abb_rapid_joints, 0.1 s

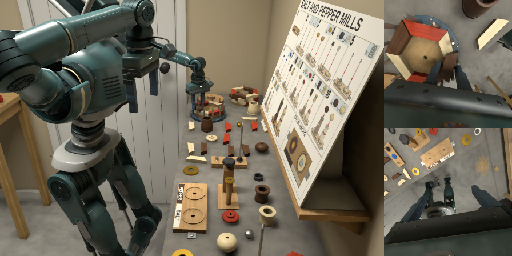R joints 138 52 -101 123 -50 97 -109, 300 -184 366, 0 0 -100, 0 -100 0, 110. L joints 102 115 -118 120 -103 77 -37, 235 499 62, 1 0 -100, -71 -71 0, 36. Torso joints 455. Base. Camera 646 -853 662, -28 85 -45, 95 31 0
T_ROB_R: MoveAbsJ [138.4,51.6,-100.6,123.1,-50.0,97.3,-108.8], vmax, fine, tool0;
T_ROB_R: g_MoveTo 110.0;
T_ROB_L: MoveAbsJ [102.1,114.7,-118.1,119.5,-103.0,77.4,-37.4], vmax, fine, tool0;
T_ROB_L: g_MoveTo 35.8;
Set_torso [455.4];
Set_base [0.0,0.0,0.0];

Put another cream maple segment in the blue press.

T_ROB_L: MoveAbsJ [102.1,114.8,-116.2,120.3,-102.2,79.1,-37.3], vmax, fine, tool0;
Set_base [0.1,-0.2,0.0];
